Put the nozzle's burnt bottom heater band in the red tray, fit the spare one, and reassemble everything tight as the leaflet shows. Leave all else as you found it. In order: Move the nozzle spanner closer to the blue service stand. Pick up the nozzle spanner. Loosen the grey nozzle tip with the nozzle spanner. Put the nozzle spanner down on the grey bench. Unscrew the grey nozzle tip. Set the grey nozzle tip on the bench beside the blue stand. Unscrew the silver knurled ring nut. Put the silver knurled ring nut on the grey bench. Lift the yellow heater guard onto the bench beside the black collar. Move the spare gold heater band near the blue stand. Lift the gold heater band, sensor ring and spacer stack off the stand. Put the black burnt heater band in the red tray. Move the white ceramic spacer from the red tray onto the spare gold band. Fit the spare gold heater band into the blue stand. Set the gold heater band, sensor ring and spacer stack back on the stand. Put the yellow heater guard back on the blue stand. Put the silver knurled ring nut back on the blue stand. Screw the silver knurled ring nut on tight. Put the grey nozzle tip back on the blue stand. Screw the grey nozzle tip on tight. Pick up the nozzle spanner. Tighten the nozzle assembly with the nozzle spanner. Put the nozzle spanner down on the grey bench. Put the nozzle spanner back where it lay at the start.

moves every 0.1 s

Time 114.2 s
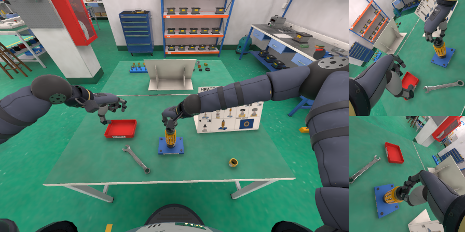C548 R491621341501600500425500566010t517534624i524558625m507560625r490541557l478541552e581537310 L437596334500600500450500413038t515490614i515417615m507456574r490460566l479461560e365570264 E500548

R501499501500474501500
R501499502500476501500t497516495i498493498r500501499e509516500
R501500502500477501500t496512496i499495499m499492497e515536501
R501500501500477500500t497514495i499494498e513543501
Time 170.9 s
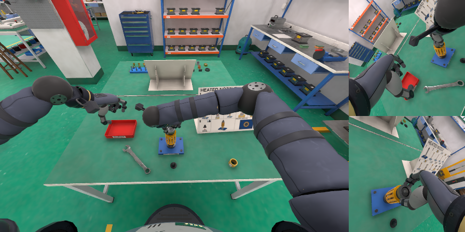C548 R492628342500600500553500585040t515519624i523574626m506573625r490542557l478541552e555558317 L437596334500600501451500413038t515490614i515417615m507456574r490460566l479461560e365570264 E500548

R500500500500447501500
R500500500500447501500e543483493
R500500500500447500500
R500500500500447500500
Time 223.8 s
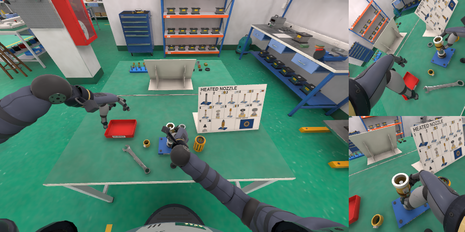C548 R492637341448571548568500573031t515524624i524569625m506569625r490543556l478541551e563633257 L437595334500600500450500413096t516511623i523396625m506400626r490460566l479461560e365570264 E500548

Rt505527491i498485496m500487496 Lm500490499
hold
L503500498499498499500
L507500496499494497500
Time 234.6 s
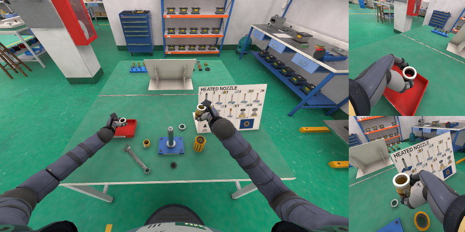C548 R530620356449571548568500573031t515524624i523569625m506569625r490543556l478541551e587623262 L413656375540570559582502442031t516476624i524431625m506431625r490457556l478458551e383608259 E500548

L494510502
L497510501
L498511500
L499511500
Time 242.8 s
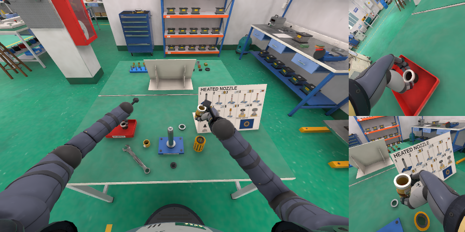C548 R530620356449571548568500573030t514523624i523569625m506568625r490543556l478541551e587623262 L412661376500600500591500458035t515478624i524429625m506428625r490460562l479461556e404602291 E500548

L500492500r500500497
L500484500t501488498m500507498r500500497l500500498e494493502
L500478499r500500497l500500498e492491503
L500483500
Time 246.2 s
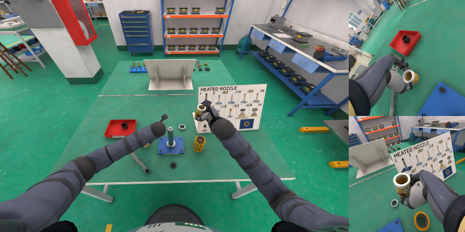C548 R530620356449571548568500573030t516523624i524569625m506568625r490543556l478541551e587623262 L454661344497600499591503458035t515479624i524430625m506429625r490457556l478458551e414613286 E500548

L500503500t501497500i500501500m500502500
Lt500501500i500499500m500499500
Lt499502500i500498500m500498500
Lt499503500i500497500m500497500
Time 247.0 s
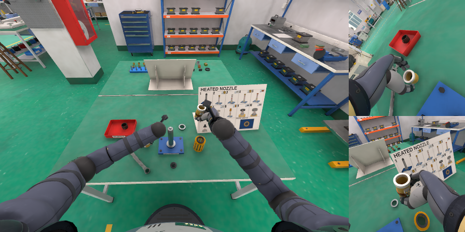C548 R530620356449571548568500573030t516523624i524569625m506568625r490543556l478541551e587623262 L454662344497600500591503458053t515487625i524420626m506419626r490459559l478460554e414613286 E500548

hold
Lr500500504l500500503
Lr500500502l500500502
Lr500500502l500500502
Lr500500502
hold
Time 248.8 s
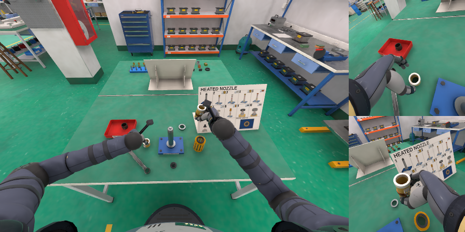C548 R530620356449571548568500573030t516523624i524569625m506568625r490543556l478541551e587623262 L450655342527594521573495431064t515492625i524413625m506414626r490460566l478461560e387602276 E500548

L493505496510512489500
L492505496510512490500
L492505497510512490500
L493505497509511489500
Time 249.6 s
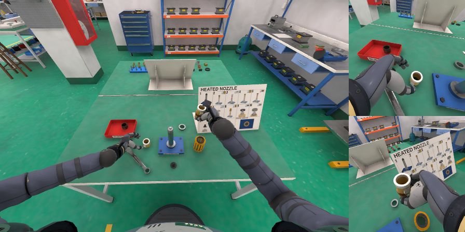C548 R530620356449571548568500573030t516523624i523569625m506568625r490543556l478541551e587623263 L446658340560575529545499411064t515492625i524413625m506414626r490460566l478461560e371593257 E500548

L497503498504505495500
hold
L500500500501501499500
hold
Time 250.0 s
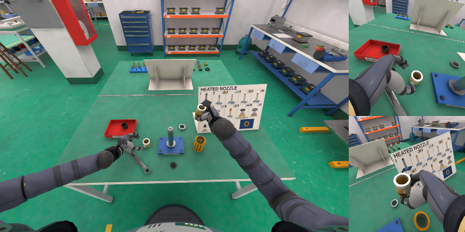C548 R530620356449571548568500573030t516523624i523569625m506568625r490543556l478541551e587623263 L446658340563572529542500409064t515492625i524413625m506414626r490460566l478461560e370593255 E500548

hold
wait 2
Rt502527491
hold
hold
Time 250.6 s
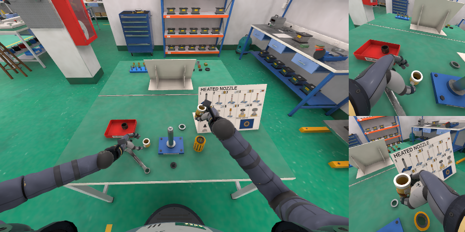C548 R530620356449571548568500573030t515523624i523569625m506568625r490543556l478541551e587623263 L446658340563572529542500409064t515492625i524413625m506414626r490460566l478461560e370593255 E500548

L505506502t501497500i500501500m500502499
L510512505500501500500t501488499i499505500m500506499r500500498l500500499
L512513505500502500500t500497500i500501500m500502500r500501500l501500500
L510511505t500487499i499507500m500507499r500500498l501500499
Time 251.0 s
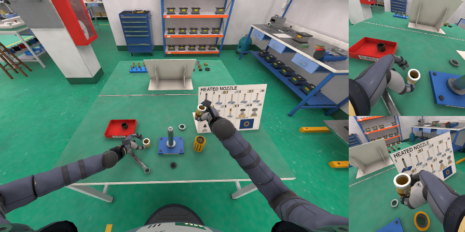C548 R530620356449571548568500573030t515523624i523569625m506568625r490543556l478541551e587623262 L450663341564572528540500408054t515486624i524416626m506417625r490460565l479461559e373597256 E500548

L508509504t500505500i500501500m500499500r500500501l500500501
L507508503t500505500i500499500
L507508502i501497500
L506507502
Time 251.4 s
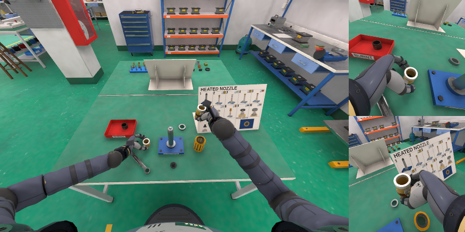C548 R530620356449571548568500573030t515523624i523569625m506568625r490543556l478541551e587623263 L453666343564572528540500408057t515489624i524417626m506417625r490460566l478461560e376601258 E500548

L504505502
hold
hold
Lt500495500i500504500m500504500
Lt500494500i500505500m500505500
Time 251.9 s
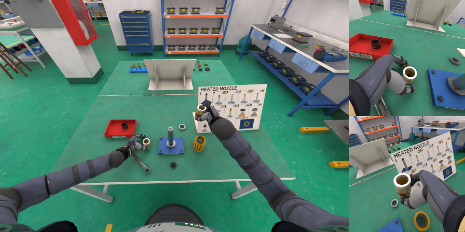C548 R530620356449571548568500573030t515523624i523569625m506568625r490543556l478541551e587623263 L453667343564572528540500408056t515489624i524417626m506418625r490460566l478461560e377602258 E500548

Lt500494500i500505500m500505500
Lt500496500i500505500m500505500
Lt500496500i500505500m500505500
Li500506500m500505500
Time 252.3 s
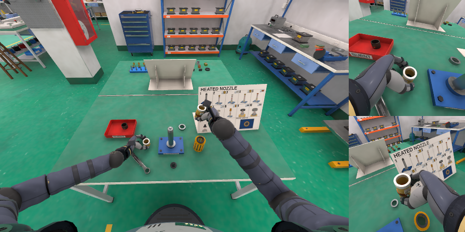C548 R530620356449571548568500573030t515523624i523569625m506568625r490543556l478541551e587623263 L453667343564572528540500409043t515482624i524424626m506425625r490460566l478461560e377602258 E500548

Lt500496500i500506500m500505500
Lt500496500i500506500m500505500
Lt500496500i500506500m500505500
Lt500501500i499501500m499500500
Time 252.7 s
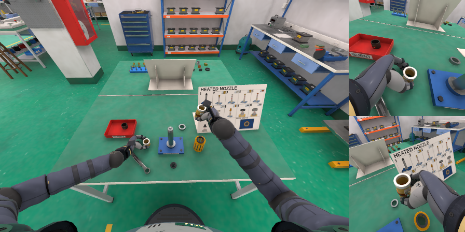C548 R530620356449571548568500573030t515523624i523569625m506568625r490543556l478541551e587623263 L453667343564572528540500409034t515479625i524431626m506430625r490460566l478461560e377602258 E500548

Lt501489498i499505499m500504499r500500499l501500499
Lt502478495i498510497m500508497r500500497l501500497
L500499500t502471491i498514496m500512495
L500497500m499512495r500500497l501500497
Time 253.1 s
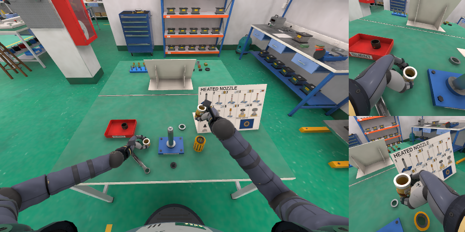C548 R530620356449571548568500573030t515523624i523569625m506568625r490543556l478541551e587623263 L453667343564572528540500409031t515477624i523431626m506431625r490460564l479461558e377602258 E500548

L500493500t503472491i498516495m499514495r500500497l501500497
L500488499r500500497
L500486499r500500497l500500498
L500490500t503472491r500500497l500500498
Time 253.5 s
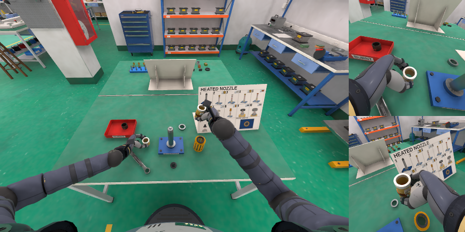C548 R530620356449571548568500573030t515523624i523569625m506568625r490543556l478541551e587623263 L453663343564572528540500409031t515477624i523431625m506431625r491460560l479461554e376600259 E500548

hold
Lm500513496r499499498l500499498
Rt504527491
L500497499
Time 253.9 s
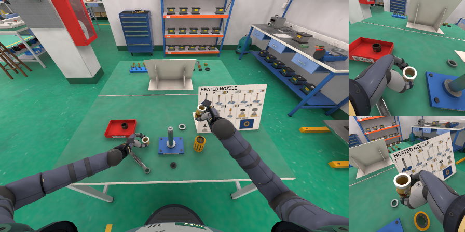C548 R530620356449571548568500573030t515523624i523569625m506568625r490543556l478541551e587623262 L453662343564572528540500409031t515477624i523431625m506431625r490460557l479460552e376599259 E500548

L500486499500499500500r500499499l500499499e495491504
L500473500500498500500
L500465500500498500500
L500462499500498500500r500498499l500499499
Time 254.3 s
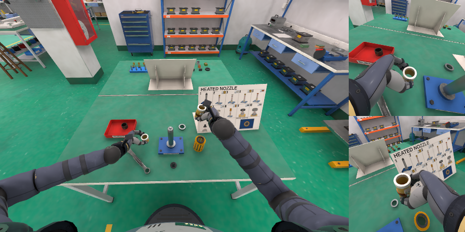C548 R530620356449571548568500573030t515523624i523569625m506568625r490543556l478541551e587623263 L453655343563572529542500409031t515477624i523431625m506431625r490459557l478459551e373594260 E500548

L500461499500497500500
L500461500500497500500
L501461500500497500500e494483505
L501461500500497500500e494483506
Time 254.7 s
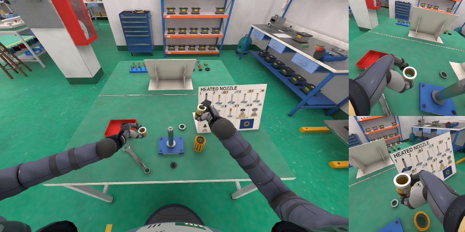C548 R530620356449571548568500573030t515523624i523569625m506568625r490543556l478541551e587623263 L453636343562572532547500412031t515477624i523431625m506431625r490457556l478458551e370588261 E500548

L502463499500497500500e496487506
L504465499500497500500e499492507
L510469499500496500500e504498511
L516476498500494500500e510506517
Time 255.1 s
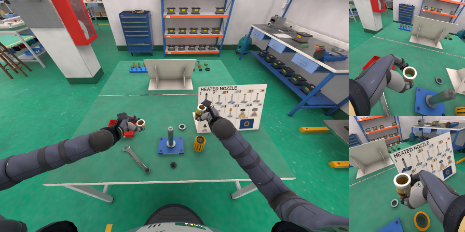C548 R530620356449571548568500573030t516523624i523569625m506568625r490543556l478541551e587623263 L455622343560572535551500414031t515477624i523431625m506431625r490457556l478458551e369584265 E500548

L522483498500492500500
L528488498500491500500
L534493498500490500500
L538498496500489500500
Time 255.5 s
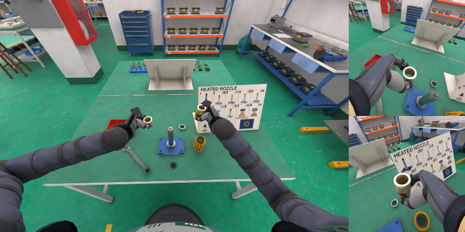C548 R530620356449571548568500573030t516523624i523569625m506568625r490543556l478541551e587623262 L466616342555572543562499421031t515477624i523431625m506431625r490457556l478458551e380593276 E500548

L540500496500489500500e551529533
L540500496500489500500e554524530
L539500497500488500500e557521527
L537501496500489500500e555517521
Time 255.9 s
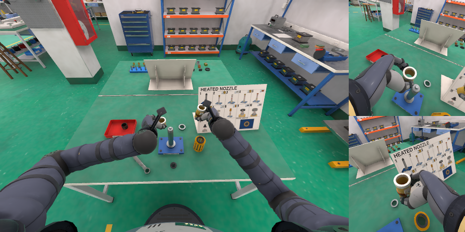C548 R530620356449571548568500573030t516523624i523569625m506568625r490543556l478541551e587623262 L483616341547572551574499433031t515477624i523432625m506431625r490457556l478458551e403605288 E500548

L527504497500492500500e540512512
L516506498500495500500e523507505
L506505498
hold
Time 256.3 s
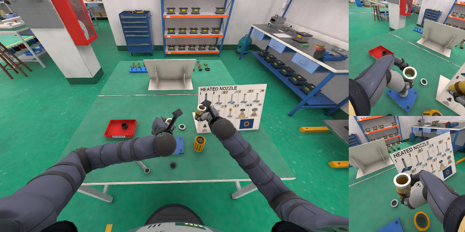C548 R530620356449571548568500573030t516523624i523569625m506568625r490543556l478541551e587623263 L491618341542572555580499440031t515477624i523432625m506431625r490457556l478458551e415608292 E500548

hold
hold
hold
hold
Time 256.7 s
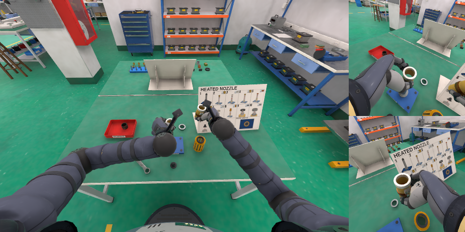C548 R530620356449571548568500573030t516523624i523569625m506568625r490543556l478541551e587623262 L491618340543572555580499439031t515477624i523432625m506431625r490457556l478458551e415608292 E500548

hold
L500503500500500501500
L500506500
L501507500500499501500
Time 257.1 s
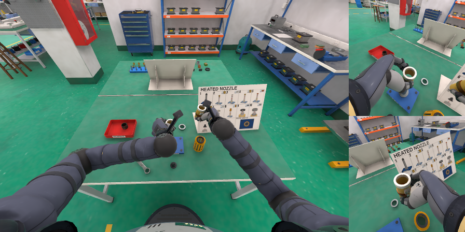C548 R530620356449571548568500573030t516523624i523569625m506568625r490543556l478541551e587623262 L491620341542572555580500440031t515477624i523432625m506431625r490457556l478458551e415608291 E500548

L500507500500499501500
L500507499
L500507499t502472491i499515496
L500507500
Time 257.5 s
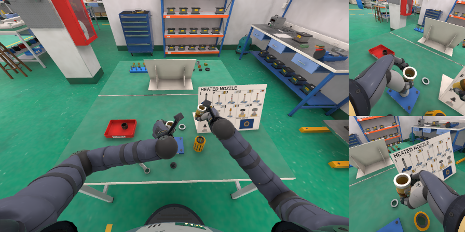C548 R530620356449571548568500573030t516523624i523569625m506568625r490543556l478541551e587623262 L491623341541573555580501440031t514477624i524432625m506431625r490457556l478458551e415610290 E500548

L500507500
L499508499
L499510499
L500512500
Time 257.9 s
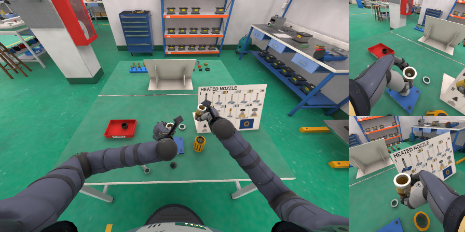C548 R530620356449571548568500573030t516523624i523569625m506568625r490543556l478541551e587623262 L491627341541573555580501440030t514477624i524432626m506431625r490457556l478458551e415611289 E500548

L500516500e498502497
L500522499e497503495
L500528499e497506492
L500533499e498508490
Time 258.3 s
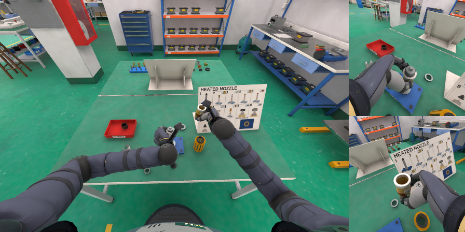C548 R530620356449571548568500573030t516523624i523569625m506568625r490543556l478541551e587623262 L491638341541573555580501440030t514477624i524432626m506431625r490457556l478458551e414613286 E500548

L500534499e499508490
L500534499e500508490
L500532499e500507491
L500528499
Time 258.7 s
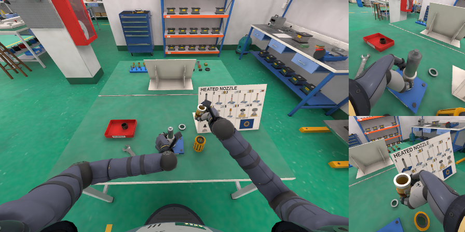C548 R530620356449571548568500573030t516523624i523569625m506568625r490543556l478541551e587623262 L491652341541573555580501440030t514476624i524432626m506431625r490457556l478458551e414616282 E500548

L500522499
L500515499
L500510499t504472491m500514494
L500508499
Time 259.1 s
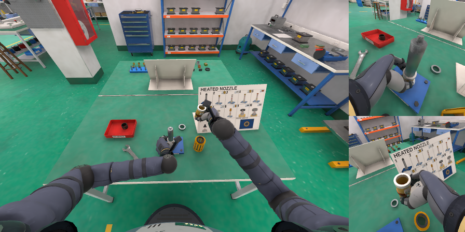C548 R530620356449571548568500573030t516523624i523569625m506568625r490543556l478541551e587623262 L491658341541573555580501440030t514477624i524431626m506431625r490457556l478458551e415618280 E500548

L500508499
hold
L500501500
hold
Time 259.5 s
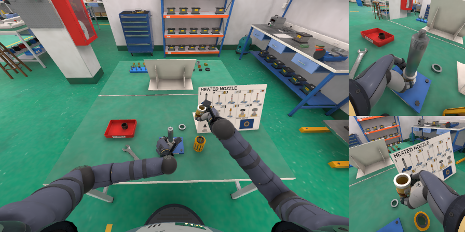C548 R530620356449571548568500573030t516523624i523569625m506568625r490543556l478541551e587623262 L491660341541573555580500440030t515477624i524431626m506431625r490457556l478458551e415619279 E500548

hold
Lt502478494i498512497m499510497
Lt501493499i499504499m500504499
Lt500501500i500499500m500499500
Lt500502500i500498500m500498500
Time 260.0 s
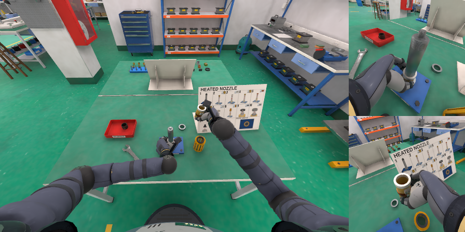C548 R530620356449571548568500573030t516523624i523569625m506568625r490543556l478541551e587623263 L491660341541573555580500440034t516479625i524430626m506430625r490457556l478458551e415619279 E500548

Lt500503500i500497500m500497500
Lt500503500i500496500m500496500
Lt500510500i500489500m500489500r500502504l500502504
Lt500510500i500489500m500489500r500501504l500501503
Lt500507500r500502507l501502506
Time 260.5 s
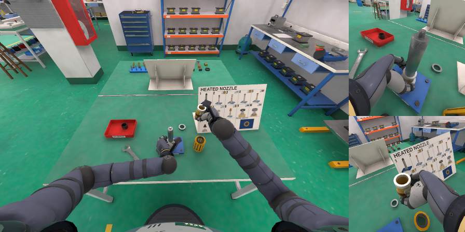C548 R530620356449571548568500573030t516523624i523569625m506568625r490543556l478541551e587623262 L491660341541573555580500440049t515485625i524422626m506422625r490458558l478459553e415619279 E500548

Ll501501503
Lr500500503l500500503
Lr500500502l500500502
Lr500500502
hold
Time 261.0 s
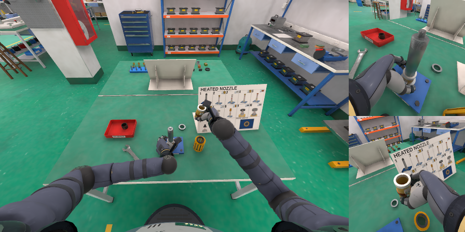C548 R530620356449571548568500573030t516523624i523569625m506568625r490543556l478541551e587623262 L491660341541573555580500440059t515490625i524417626m506416625r490459565l478460558e415619279 E500548

Lr500500502l500500501
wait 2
L494489492e491496501
R498499499 L487478484500501501500l501501501e482493499
R489498495 L482472484499505503500e474488500
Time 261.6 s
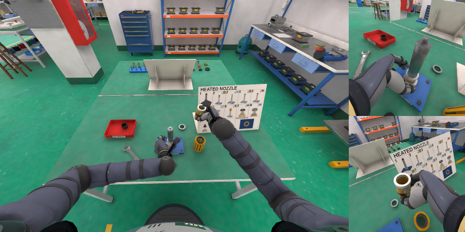C548 R529620356449571548568500573030t516523624i523569625m506568625r490543556l478541551e587623262 L488655337541573555580501440059t515490625i524417626m506416625r490459566l478461559e411617279 E500548

R479497490499501499500 L479472489499510505500t500504500i500495500m500495500e469482501
R473496488499501498500 L478472495499513508500t500511500i500489500m500489500e466476504
R471496489499501498500t502527492 L478474499498516509500
R471497489498501498500e476504510 L479475501497517510500
